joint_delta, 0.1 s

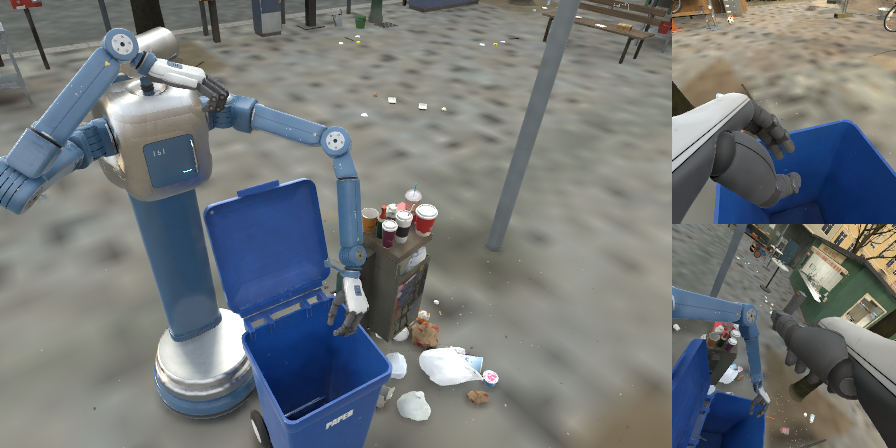R joints 103 29 -47 119 103 -82 30, 445 51 1793, 6 19 -98, 33 92 20, 0, tips 91 135 113, 32 103 144, 7 107 152, -18 99 145, -44 88 125. L joints 83 43 -138 74 49 9 93, 794 311 1011, -7 -51 -86, -100 4 6, 32, tips 21 -40 176, 33 -93 178, 9 -93 178, -14 -57 93, -31 -56 85. Torso joints 731. Camera 1695 -357 2369, -64 47 -61, 58 82 2

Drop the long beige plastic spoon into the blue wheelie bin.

R500500500499500500499500t500500500i500500500m500500499r500500500l500500500 L552505458522447511575510t500506500i500493500m500494500r500500501l500500500
